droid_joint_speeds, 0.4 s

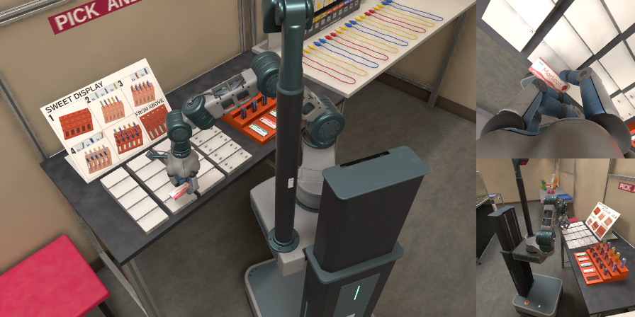R joints 26 -115 32 86 5 57 150, 237 385 925, 5 8 -100, 42 -90 -5, 0, tips 0 23 127, 23 0 160, 0 -18 94, -21 0 159. Torso joints 575. Base. Camera -615 425 1875, 68 -18 -71, -31 -95 -6

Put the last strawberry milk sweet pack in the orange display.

[0.40, -0.01, -0.33, 0.51, -0.06, -0.16, -0.84, 1.00, 0.000, 0.000, 0.000, 0.000, 0.000, 0.000, 0.000, 0.000, 0.000, 0.000, 0.000, 0.000, 0.000, 0.000, 0.000, 0.000]
